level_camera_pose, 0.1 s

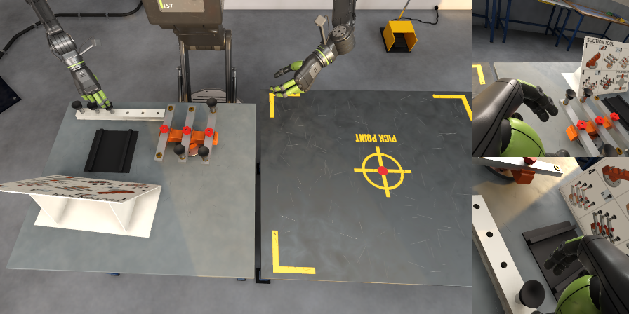R -550 853 700, -1 100 0, 52 1 -85, 55, tips 15 12 124, 24 81 125, 6 82 125, -10 40 66, -21 39 59. L 110 671 603, -80 57 17, 21 0 98, 44, tips 15 -17 124, 24 -76 125, 7 -76 125, -10 -40 66, -21 -39 60. Base. Camera 965, -2 89 45, 100 3 0
R363713425499600500552501415055t500500500i500500500m500500500r500500500l500500500 L528668401420557517521500598044t500500500i500500500m500500500r500500500l500500500 B500500500

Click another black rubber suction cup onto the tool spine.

R363713425499600500552501415054 Lt500499500
